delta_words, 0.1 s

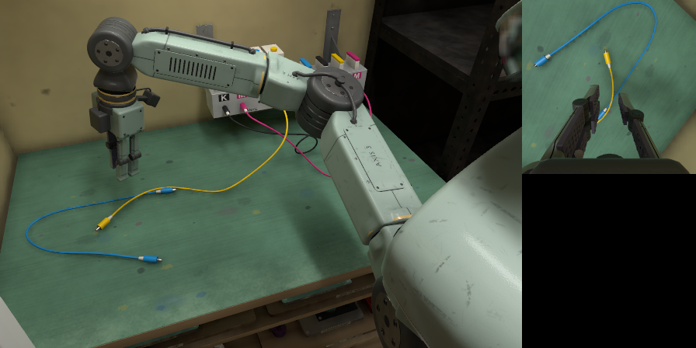R -274 499 637, -17 99 0, -75 -13 65, 29. Base. Camera 628, 0 63 77, 100 0 0

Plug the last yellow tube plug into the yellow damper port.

R left 32 down 27 near 23 tipnear 5 ccw 11 tipright 4 B500500500
